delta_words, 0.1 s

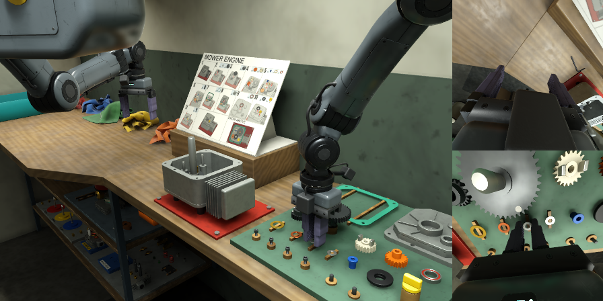R 175 480 745, 0 100 0, 65 0 -76, 19. L -304 328 1286, 0 100 0, 94 0 -34, 94. Base. Camera 521, -1 34 94, 100 4 0

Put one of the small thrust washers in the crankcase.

R up 40 away 1 tipleft 1 close 6 L right 0 B500500500
